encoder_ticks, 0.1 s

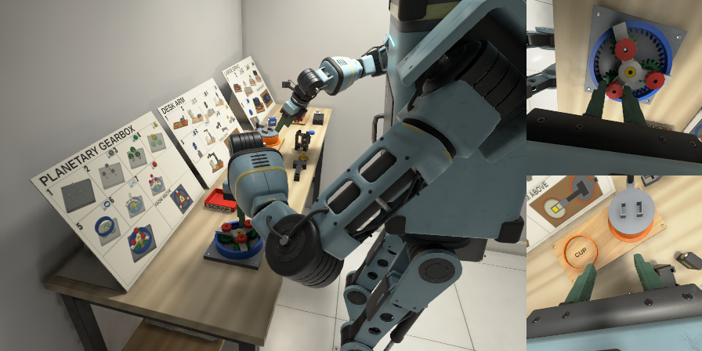R joints 33 71 -46 122 -143 72 71, 408 -395 123, 46 -16 -87, -34 -94 -1, 60. L joints 44 27 -56 105 -133 103 149, 376 133 60, -2 0 -100, 100 1 -2, 25. Torso joints 518. Base. Camera 160 769 576, 23 -84 -49, -96 -27 0
2419,2853,1522,3442,423,2868,2857,60,2549,2358,1409,3242,533,3215,3742,25,518,0,0,2048

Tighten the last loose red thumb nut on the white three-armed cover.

2419,2853,1522,3441,423,2868,2857,60,2589,2376,1356,3240,566,3186,3516,12,518,0,0,2048
